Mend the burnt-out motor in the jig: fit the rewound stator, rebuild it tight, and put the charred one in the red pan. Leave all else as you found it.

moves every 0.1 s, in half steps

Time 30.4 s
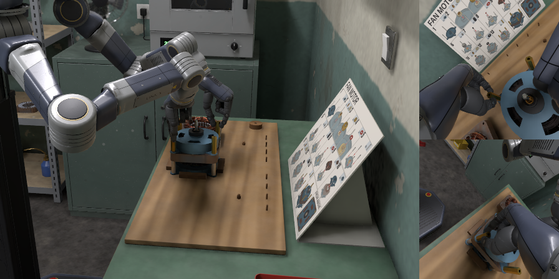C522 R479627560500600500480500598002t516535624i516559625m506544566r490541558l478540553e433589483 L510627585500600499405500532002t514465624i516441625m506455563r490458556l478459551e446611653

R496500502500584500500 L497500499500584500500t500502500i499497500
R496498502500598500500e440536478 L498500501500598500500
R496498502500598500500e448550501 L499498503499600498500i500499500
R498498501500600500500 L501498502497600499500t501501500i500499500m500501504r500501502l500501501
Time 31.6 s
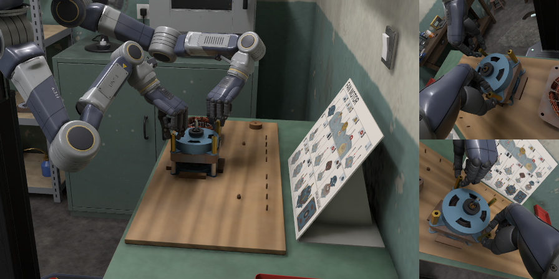C522 R480627561501600501596500474002t515534624i516559624m506544574r490540566l479539560e429609500 L510627585499600499572501570002t515466624i516440626m507456574r490460566l479461559e468583641

R496498500498428501500t501510496i501491497l501500497 L496500502502428499500t501488496i502513495r500500497l501500497
R496498500498398501500t500510497m500500497r500500497l501500497 L496500502500398500500t502487496i502513495m500500497r500500497l501500497
R497498499500390500500t500511497i501490497m500500497r500500497l501501497e458466422 L496498502500390500500t503486495i502514494m500500497r500500497l501500498e442568573
R497498499500392500500t500513496i502487496m500500497r500500497 L496498502500392500500t504486495m500500497r500500497l500500498
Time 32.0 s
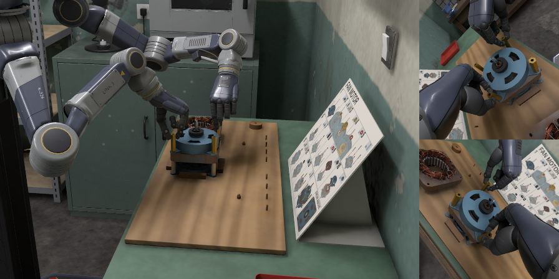C522 R479627561499600500592501539000t516536623i516557624m506544570r490540562l479539556e421605486 L510627585500600500513500599000t513464624i516442625m507456570r490460562l479461556e459595656

R498498496502396499500m500500497r500500497l500500498 L496498502500396500500t504485495i502515494m500500497r500500497l500500498
R500498496502398499500t499514495i502487495m500500497r500501497l500500498 L496498500500398500500m500500497r500500497l500500498
R502498495502400499500m500500497l500500498 L496498500499398498500
R503498497502400499500 L497498497499398498500i503516494m500500497r500499498l500499498
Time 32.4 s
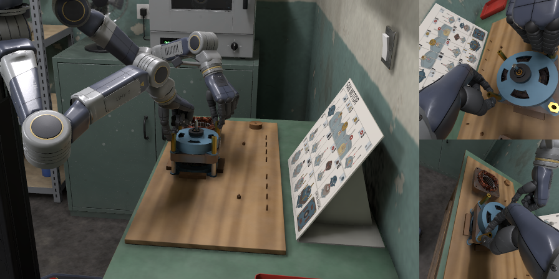C522 R479627561500600499538501592000t517537623i516556624m507544566r490541558l479540553e423595479 L510627585500600500440499580000t513464623i516442625m507456567r490460559l479461553e449606660

R504498498502394499500m500500497r499501498l500501499 L497498497500394500500
R504498498502404499500 L497498497499404498500t504486495m500500497r500499498e503512462
R504496500502446499500 L499498498499444498500
R503496503502482499500t497514495m500501499r500501499l500501499 Lm500499498r499499499l500499499
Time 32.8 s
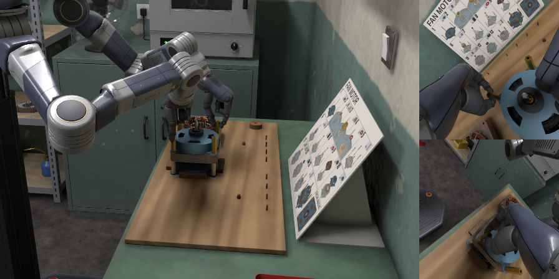C522 R479627560500600500477500597000t518537623i516556624m507544563r490542557l479541552e434590484 L510627585500600500404500529000t514464623i516442625m507456563r490459557l479460552e448609654

hold
hold
R498500501500500500500 Lt505485495i502515495r500498499l500499500
hold
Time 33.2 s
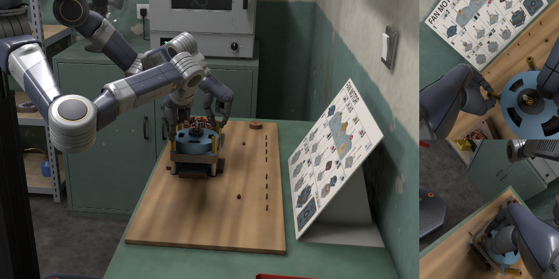C522 R478627560500600500476500597000t517537623i516556624m507545563r490542556l478541551e434590484 L510627585500600500404500528000t514464623i516442625m507455562r490458556l478459551e448609654

hold
R501498502
R498500501500500500500
hold
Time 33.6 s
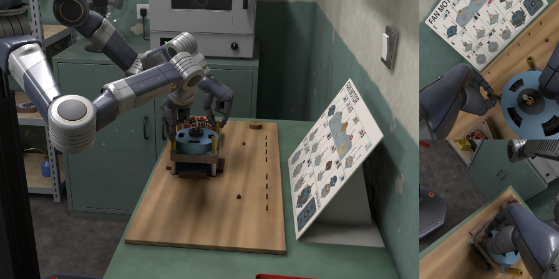C522 R478627560500600499476500597000t515537623i516556624m507545563r490542556l478541551e434590484 L510627585500600500404500528001t515464624i516442625m507455562r490457556l478458551e448609654

hold
hold
R503498503502502499500t500511496i502489496 L497498497499502498500t503487496i502512495
R508496503502510499500t500505499i501495499 L497498497500510500500t501495498i501505498
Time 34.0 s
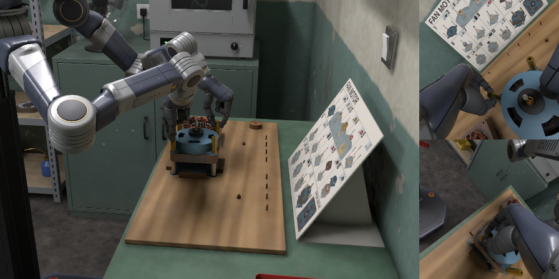C522 R478627560499600500477500597000t515537623i516556624m507545563r490542556l478541551e433590484 L510627585500600500404500529001t515464624i516442625m507455562r490457556l478458551e448609654

R506496504501546497500t500499500i500501500 L497498497500548500500t500501500i500499500
R505498502501584497500t499499500i499502500 L499498498500586500500t500502500i500499500
R504498500502600499500t498498499i499502499e442524473 L498498501498598501500t501503500i500498500
R503498501500602500500t499499499 L501498502497600499500
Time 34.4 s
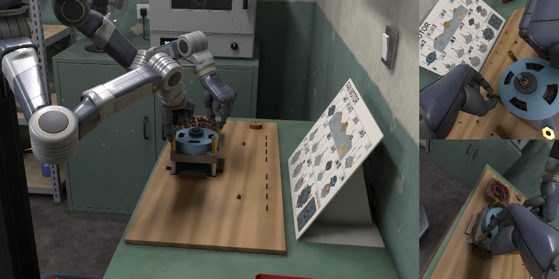C522 R479627560500600500529500596003t516534624i516560625m507545563r490542556l478541551e424594479 L509627585499600501432499573004t515467624i516440625m507455562r490457556l478458551e448606660

R498500501500600500500 L501498502497600499500i500499500
R496498502502600499500i500499500 L501498502498598501500
R496498502500602500500 L498498501500602500500i500499500m500500502r500501502l500501501
R498498501500606500500t500497501i499504501m500499503r500499502l500499502 L498498501499606498500t499501501m500501505r500502504l500501505
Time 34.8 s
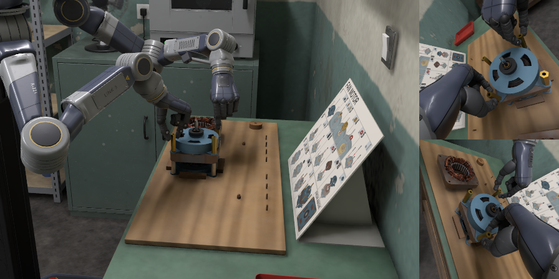C522 R479627560499600500587500549004t515533623i516560624m507545563r490542556l478541551e420602483 L510627585500600501502499600006t516468624i516439625m507455563r490457556l478458551e457597658

R500498500499608498500t500503500i500498500m499498511r500498509l501498508 L498498501497608499500t499498501i500504500m499501512r500503510l501503508
R498500501498606501500t501510497i501491497m500499507r500499506l501498505e559522586 L497498499498606501500t500497500i500504500l501502507
R496500502498580501500t502515495i503485495m500501500r500501500l501500500 L497496499500578500500t500499500i500501500
R498500501497538499500m500500497r500500497 L498498501500536500500t501494498i501505498m500500501r500500501
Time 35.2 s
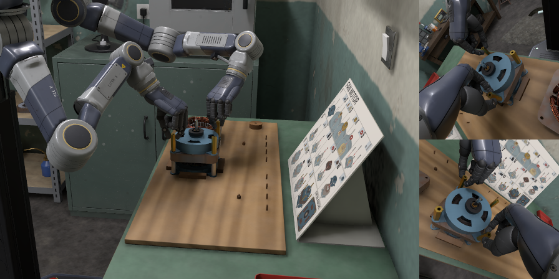C522 R479627560500600501598500478000t514535623i516558624m507544570r490541562l479539556e429607498 L510627584500600500569501573004t515467624i516441625m506456574r490460566l479461559e468583643

R498500501498484501500t503514496m500500497r500500497 L498500501500482500500t501488496i501510496m500500497r500500497l501500498
R496500502498430501500m500500497r500501497l500501498e467484438 L498500501502428499500t502483494i503516494e472544567
R496500502498398501500m500500497r500501497l500501498 L496500502502398499500i502514495m500500497r500500497l501500497
R496500502498390501500t502512496i500491497m500500497l500501498 L496498502500392500500m500500497r500500497l501500497
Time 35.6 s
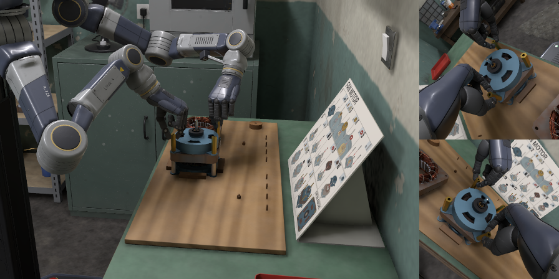C522 R479627560500600500598500519000t515536623i517558624m507544565r490542558l479541553e424605488 L510627585500600501533499594000t514465624i517443624m506456571r490460563l479461557e462591653

R498500501500392500500t502513495i501489496m500501498r500501498l500501498 L496498502498392501500t503484495m500500497r500500497
R497500499501396502500m500501498 L496500502499396498500m500500497r500500497l500500498e448548540
R497500499503398501500t502514496i502487496 L497500499499400498500m500500497r500499497l500500498
R500500500502400499500 L497500499500400500500
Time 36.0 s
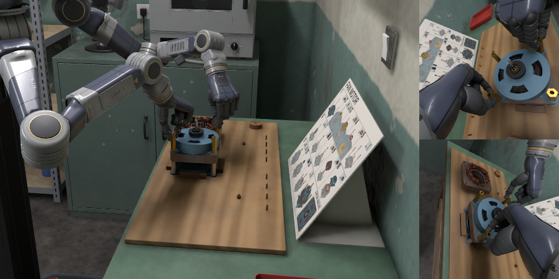C522 R479627560500600499555501584000t515536623i516558624m507545563r490543556l478542551e421595478 L510627585500600500456500590000t514464624i516443625m506456568r490460559l479461554e451602662

R500500500502400499500 L497500499500398500500t504485495m500500497r500499498l500499498
R498500501501394502500 L497500499500394500500
R498500501501404502500t500509497i501491497 L497498499500406500500t503490497i502510497
R499500503501448502500t500502499i501498499 L497498497501448497500t500498499i500502499m500500501r500500501l500501501
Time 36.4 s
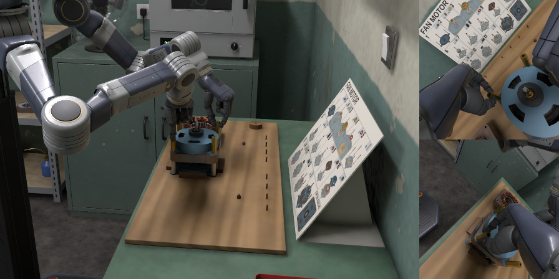C522 R479627560501600500491500600000t516536624i516558625m507545563r490543556l478542551e433589483 L510627585499600499409500542000t514464624i516442625m506456565r490459557l479460552e448608656

R496500502500500500500t500499500i500501500 L497498497501500497500t500501500i500499500m500500502e505494502
R496500502500552500500t499498500i500502500e468510477 L497500497502554499500t500502500i499497500
R496500502501588502500t499498500i499502500 L498500501503590501500t501502500
R496500502501598502500e443540483 L499498503500600500500i500498500
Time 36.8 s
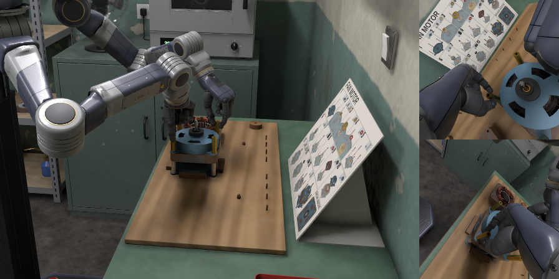C522 R479627560500600500515500599004t516533624i516560625m507545563r490543556l478542551e427591479 L509627584499600500422499562004t513467624i516440625m506456567r490459559l478461553e449605661

R496500502500598500500e449552503 L499498503497600499500i500499500
R498498501500600500500 L501498502499600498500t500501500m500500501r500500501l501500501
R498498501500600500500 L501498502499600498500
R500500500500604500500t500499500m500500502r500499501l500499501 L500498500498604501500t501501500i500499500m500500502r500500502l500500502
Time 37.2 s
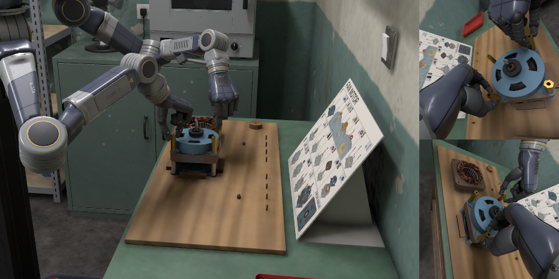C522 R479627560500600501578500562005t516533624i516561625m507545563r490543556l478542551e419601481 L509627585500600500486500599006t514468624i516439625m506456568r490459559l479461554e455597661

R498500501498608501500t499501501i500500501m500499512r500497510l501497509 L500498500498608501500t501499501i500501501m500501507r500501507l500500506
R498500501498608501500t499504501i500497501r500498510 L498498501500608500500t501496501i500503501m500501506l500500505
R498500501498604501500t499504500i500496500e557518582 L498498501499602498500i500504500
R497500499498572501500t500505498i501496498m499500501l500500501 L497498499499570498500t501495498i501506498
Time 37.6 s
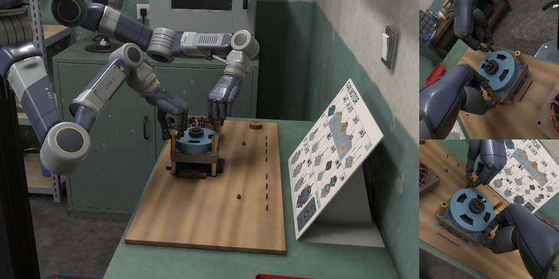C522 R479627561500600502599500486003t515534625i516560626m507544574r490540566l479539559e427608497 L510627585500600500562500579003t515466625i516440626m506457574r491460566l479461559e467584646

Rt500503499i500497499m499500500 L497498499500528500500t501489496i502511496m500500498r499499498l500499498
R497500499496472500500t500502500i500499500 L496498502500470500500t502485494i503516494m500500497r500500497l501500497
R497500499497420499500t500508498i501493498m500500499r500500499e462484433 L497498503502420499500t502484494m500500497r500500497l501500497e467550575
R496500500498396501500t501515495i502487496m500500497r500500497l500500498 L497498503502396499500i502516494m500500497r500500497l501499498
